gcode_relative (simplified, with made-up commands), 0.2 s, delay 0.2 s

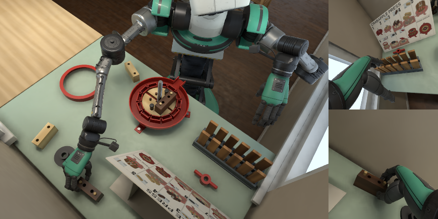R 844 -361 41, 38 2 -93, 85 -40 34, 32, tips 15 22 124, 24 70 125, 6 69 125, -10 40 66, -21 39 59. L 531 202 240, 0 -1 -100, -100 10 -1, 96, tips 15 12 123, 21 -106 124, 4 -106 125, -13 -107 122, -28 -104 102. Base. Camera 975 -90 895, -50 -3 -87, -16 99 6

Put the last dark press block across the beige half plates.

T1 G91 G1 X-0.6 Y0.3 Z1.7 A0.0 B0.0 C0.0 S14.5
T1 M100 (thumb) 1.1 13.4 -4.0
T1 M100 (index) -0.9 -6.2 -1.9
T1 M100 (middle) -1.0 -5.3 -1.9
T1 M100 (ring) 0.1 -0.2 -2.4
T1 M100 (little) 0.7 0.0 -3.1
